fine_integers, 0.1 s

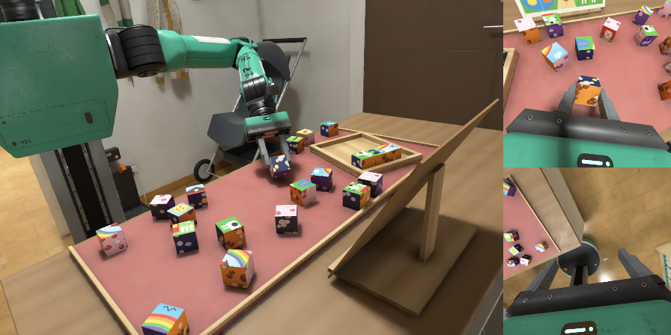R 515 -199 330, 0 0 -100, 0 -100 0, 110. L 415 448 58, 71 -18 -68, -26 -97 -1, 40. Base. Camera 1077 73 385, -83 38 -41, 46 88 -11
51503,-19862,33003,31397,-12,-43,11000,41527,44795,5846,27703,-3749,12092,3954,0,0,0

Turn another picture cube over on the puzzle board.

51476,-19880,33028,31406,-13,-18,11000,40626,44989,4309,27721,-3762,12038,3818,-4,1,3
